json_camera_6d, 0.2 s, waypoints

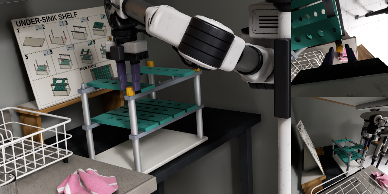R -41 -31 1256, 9 96 25, 75 10 -65, 36. Base. Camera 1406, -9 -96 -25
{"arm": {"position": [-0.041, -0.031, 1.256], "rotation": [0.653, -0.250, 0.715, 0.752, 0.100, -0.651], "gripper": 0.036}, "base": [0.000, 0.000, 0.000]}

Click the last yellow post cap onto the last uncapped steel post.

{"arm": {"position": [-0.043, -0.061, 1.267], "rotation": [0.689, -0.237, 0.685, 0.720, 0.117, -0.684], "gripper": 0.036}, "base": [0.000, 0.000, 0.000]}
